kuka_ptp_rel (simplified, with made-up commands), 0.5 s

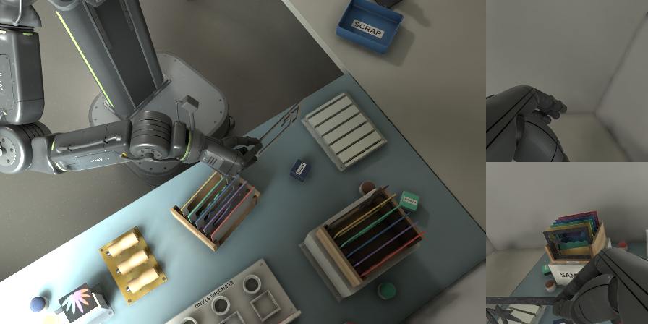R joints 36 44 -33 111 54 -50 76, 570 -111 206, 14 83 -53, 98 -19 -5, 0, tips 13 34 105, 14 45 106, 5 36 57, -8 34 51, -18 34 46. L joints -15 132 32 134 -124 74 -6, 512 261 414, 83 -24 -50, -29 -96 -2, 81, tips 13 10 103, 18 -89 104, 3 -89 105, -11 -90 102, -24 -88 86. Torso joints 709. Base. Camera 789 -379 1030, -24 26 -94, 75 66 -1

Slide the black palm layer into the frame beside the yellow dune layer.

R: PTP_REL {A1 -13.33, A2 17.57, A3 12.05, A4 -0.97, A5 32.37, A6 7.35, A7 -26.08}
L: PTP_REL {A1 -0.08, A2 0.03, A3 0.00, A4 -0.09, A5 -0.03, A6 -0.06, A7 -0.01}
